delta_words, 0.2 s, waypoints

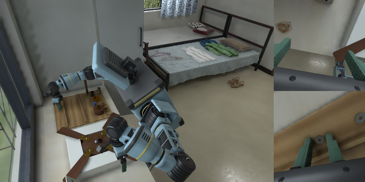R -650 1067 1268, 0 100 0, -15 0 99, 28. L -79 784 560, 0 100 1, -39 0 92, 110. Base. Camera 1089, 0 58 82, 100 0 0

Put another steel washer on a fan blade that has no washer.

R down 1 tipaway 0 L down 1 tipaway 0 B500500500
